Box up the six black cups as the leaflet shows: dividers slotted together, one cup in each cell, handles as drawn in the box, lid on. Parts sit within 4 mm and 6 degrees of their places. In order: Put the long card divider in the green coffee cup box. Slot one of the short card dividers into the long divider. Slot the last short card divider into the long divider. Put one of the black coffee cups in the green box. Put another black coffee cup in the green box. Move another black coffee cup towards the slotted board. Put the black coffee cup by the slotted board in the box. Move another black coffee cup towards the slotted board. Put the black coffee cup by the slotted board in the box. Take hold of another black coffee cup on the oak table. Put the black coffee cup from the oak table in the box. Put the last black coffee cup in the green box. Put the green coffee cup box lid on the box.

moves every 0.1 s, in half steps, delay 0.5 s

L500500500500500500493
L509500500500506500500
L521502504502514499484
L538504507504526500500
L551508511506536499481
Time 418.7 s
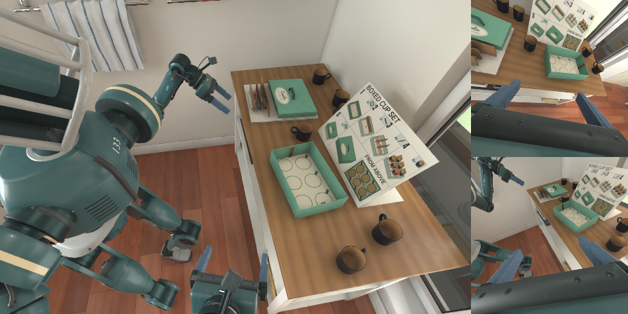C552 R501632290520551584598490483110e433648221 L495645429575563482497476403110e411671446

L559508511506542499500
L559508509506544499481
L558506507507544497500
L554506505507544497481
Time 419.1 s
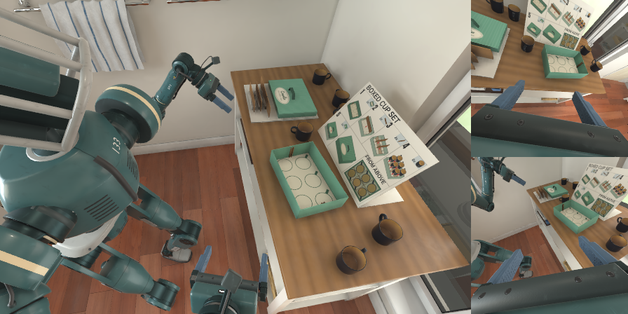C552 R501632290520551584598490483110e433648221 L499645430573564476488477403089e413670448

L549506502507544497500
L546508501507544495481
L545508498505542496500
L544508496505542496485
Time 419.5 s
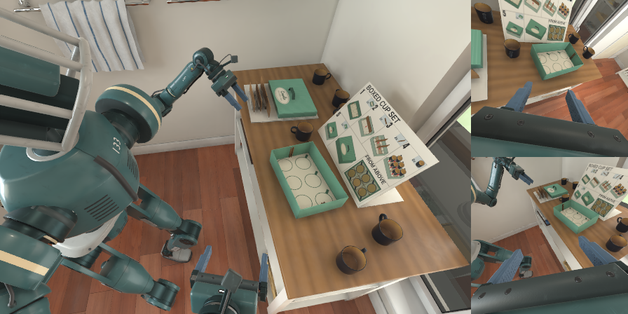C552 R501632290520551584598490483110e433648221 L512647431563565457458482411061e422663454

L544508491506544493500
L546510486506548493500
L543510483504544494500e550416515
L535510480502534495500e539410514
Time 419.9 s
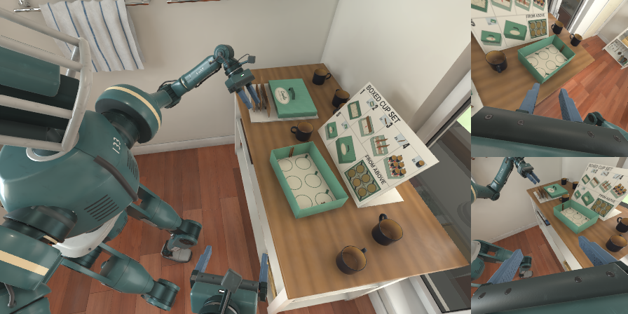C552 R501632290520551584598490483110e433648221 L522649432548566442431487428033e433654459

L529510476502528495500e531394510
L525510478501526497500e534358503
L524510481501526497500e550342480
L527514471502528495500e569374459
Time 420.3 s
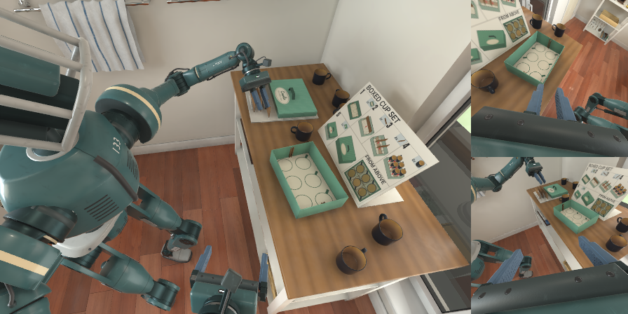C552 R501632290520551584598490483110e433648221 L531651429529566431411492454024e444639462

L525516458501532493500e577414447
L521516454499532494500e571452447
L516510458500530496500e555480456
L508508468500522496500e540496472
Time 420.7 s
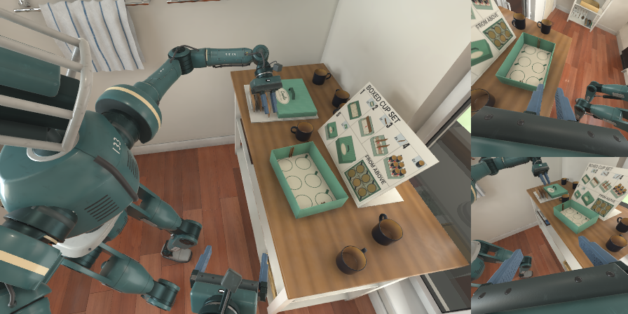C552 R501632290520551584598490483110e433648221 L536652426519567428405494470024e449620463

L503504486
L501500497
hold
hold
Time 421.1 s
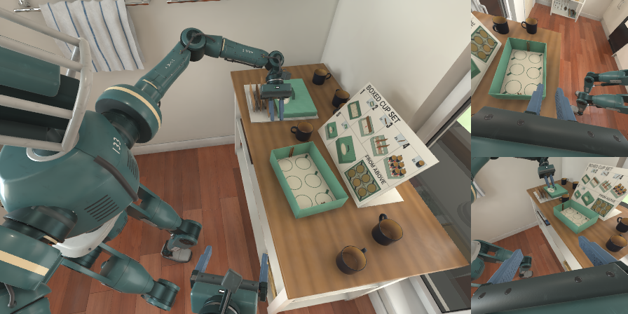C552 R501632290520551584598490483110e433648221 L541655417505567426400499492024e464600453

hold
B501503500
B501506501
B502510501
B503513501
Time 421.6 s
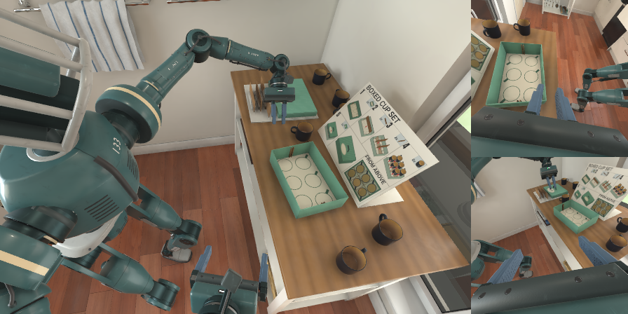C552 R501632290520551584598490483110e433648221 L542656415501567426400500499024e469599450

B504516501
B504519502
B505522503
B505525503
B506528503
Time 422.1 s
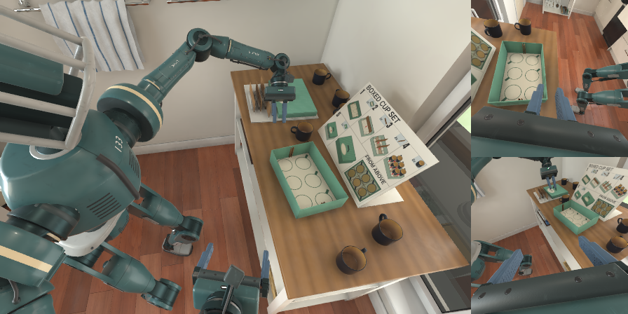C552 R502632293520551584598490483110e435648225 L543656417501567426400500499024e470599453

B507530503
B507532503
B507534503
B508536503
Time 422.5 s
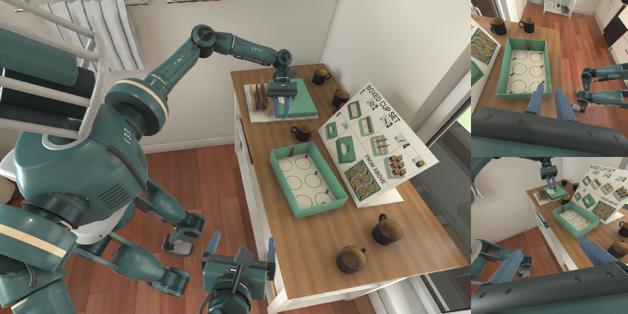C552 R506632301519551584598490483110e440648233 L546656426501567426400500498024e474599462

B509538504
B509539504
B508540504
B508540504
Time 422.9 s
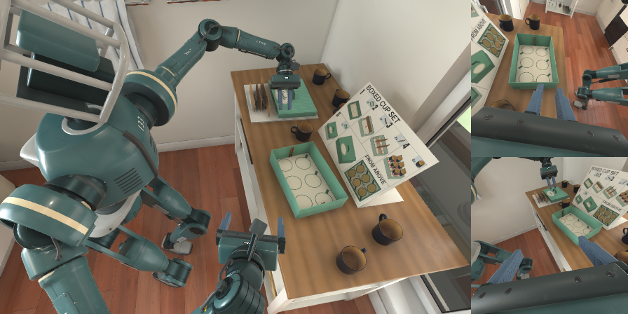C552 R513632314518551584598490484110e447648245 L552656439502567426400500498024e479599474

B509541504
B509541504
B509541504
B509540504
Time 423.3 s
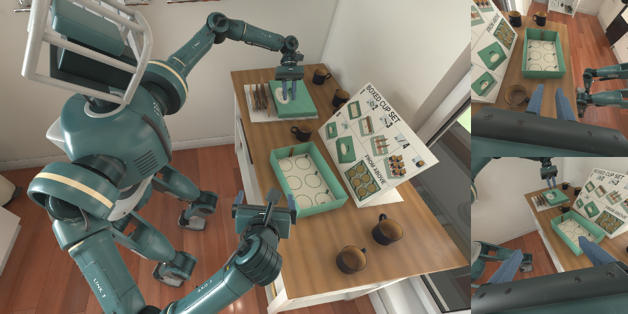C552 R521632329518551584598490485110e456648261 L559656455503567426400500497024e486599490

B509539504
B508538504
B508537504
B508536504
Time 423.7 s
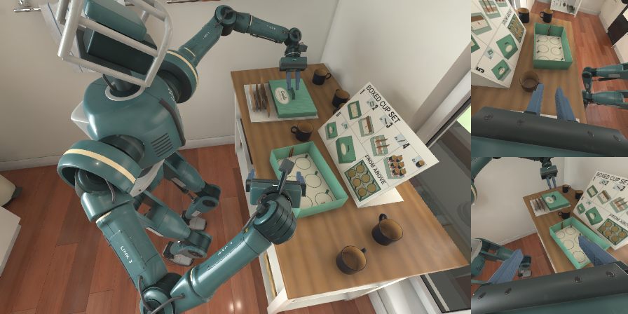C552 R530632346517551584599490487110e466648277 L566656472504567426400500495024e492599506

B508534503
B507531503
B506529503
B505527503
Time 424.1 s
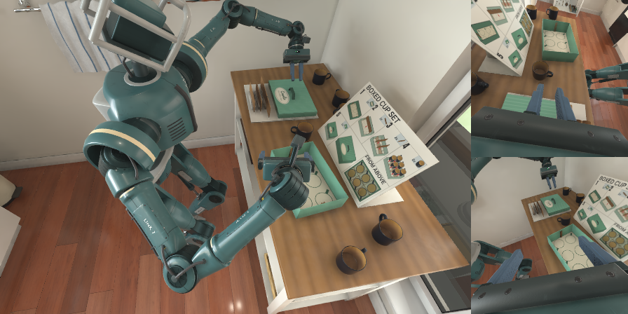C552 R537632363516551585599490488110e474648292 L572656489504567426400500494024e498599522

B505524502
B505521502
L499500498 B504518502
B503515502
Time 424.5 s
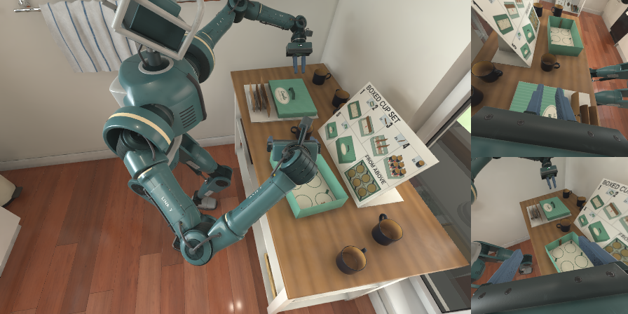C552 R544632376515551585599490489110e481648305 L577656503505567426400500493024e503599535

B503512501
B502509501
B501505500
hold
